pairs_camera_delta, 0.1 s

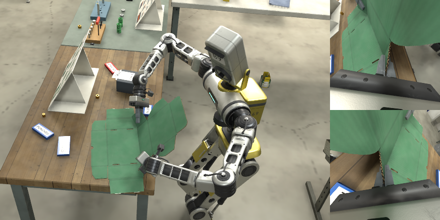R -133 55 1945, -3 99 -10, -54 -10 -83, 2. L -91 236 1736, -23 6 97, 68 72 12, 2. Base. Camera 2199, 7 -76 -65

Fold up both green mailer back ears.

R: position x=+6 y=+2 z=-1 rotation rx=-2.3 ry=+6.6 rz=-4.2 grip=-2 | L: position x=+15 y=+3 z=-1 rotation rx=+4.7 ry=-0.3 rz=-8.4 grip=-2 | base forward=+0 left=+0 turn_left=+0.0
